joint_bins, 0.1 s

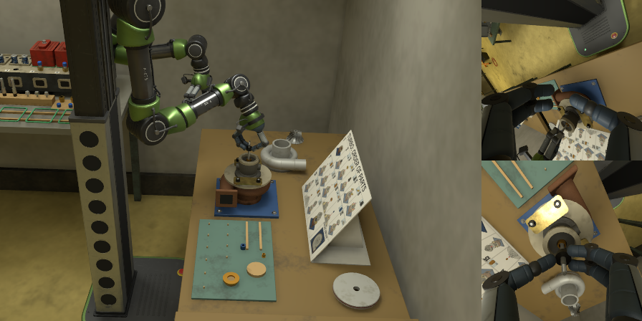R joints -38 -4 108 -35 -88 -116, 413 -33 207, -3 1 -100, -87 50 3, 15, tips 0 -16 129, 12 16 131, -12 16 131. L joints -3 -40 141 0 -89 -116, 213 134 263, -15 -57 -81, 50 66 -56, 21, tips 0 19 129, 12 -18 131, -12 -19 130. Torso joints 830. Base. Camera 341 -1667 1184, 2 85 -53, 100 0 4

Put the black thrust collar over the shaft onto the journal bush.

128 128 123 128 132 131 23 128 128 128 128 128 128 128 128 128 128 128 128 128 128 128 42 128 128 128 128 128 128 128 128 128 128 128 128 128
